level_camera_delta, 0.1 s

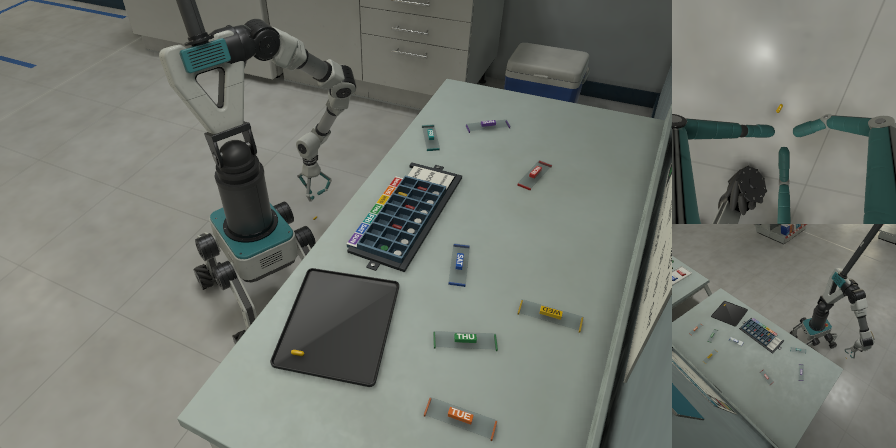R -206 1620 1937, 1 100 -2, 72 -2 -69, 27, tips 0 -20 168, 17 10 168, -17 10 167. Base. Camera 1744, -5 68 74, 100 7 0

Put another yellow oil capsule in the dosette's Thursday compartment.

R500528501500500500501i501501500m499500500 B500500500
